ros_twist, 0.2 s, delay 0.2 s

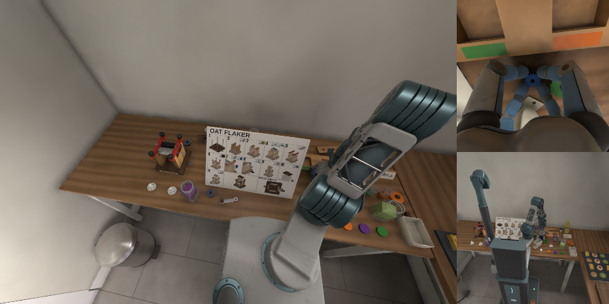R 426 -201 17, -1 0 -100, -78 -63 1, 28, tips 0 -24 156, 23 0 156, 0 24 157, -24 0 157. Base. Head 10 55. Camera 11 176 767, 56 10 -82, 17 -98 0

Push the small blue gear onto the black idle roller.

twist: {linear: {x: 0.000, y: 0.000, z: 0.000}, angular: {x: 0.00, y: 0.00, z: 0.00}}
gripper: {position: 0.051}
thumb: {thumb_x: 0.000, thumb_y: -0.008, thumb_z: 0.002}
index: {index_x: 0.009, index_y: 0.000, index_z: 0.002}
middle: {middle_x: 0.000, middle_y: 0.005, middle_z: 0.000}
ring: {ring_x: -0.007, ring_y: 0.000, ring_z: 0.002}
cmd_vel: {linear: {x: 0.000, y: 0.000}, angular: {z: 0.00}}
head: {pan: 0.00, tilt: 0.00}
